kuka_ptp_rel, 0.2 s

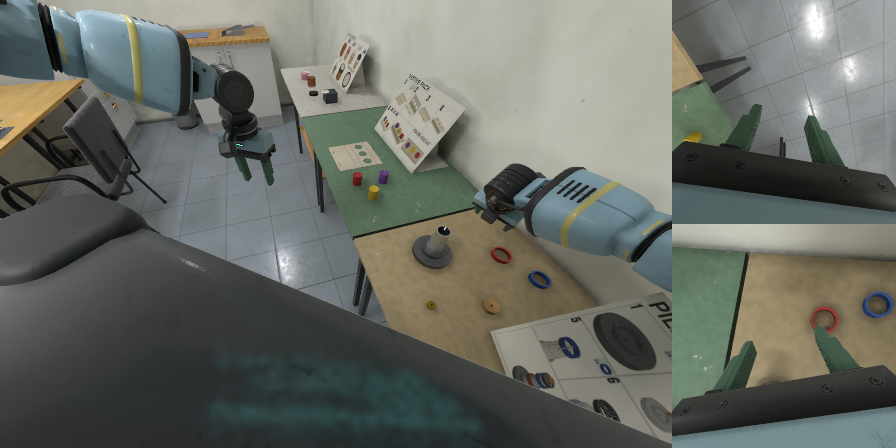R joints 93 21 -104 63 -121 66 85, 664 -223 142, 46 -27 -85, -50 -86 0, 74. L joints -34 130 26 100 116 -63 34, 449 390 260, 0 0 -100, -10 99 0, 55. Torso joints 508. Camera 96 30 629, 59 24 -77, 38 -92 0

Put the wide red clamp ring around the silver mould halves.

R: PTP_REL {A1 -3.12, A2 4.99, A3 -1.23, A4 1.02, A5 -3.25, A6 -7.52, A7 -3.54}
L: PTP_REL {A1 0.07, A2 -0.09, A3 -0.04, A4 0.05, A5 -0.04, A6 0.00, A7 -0.02}
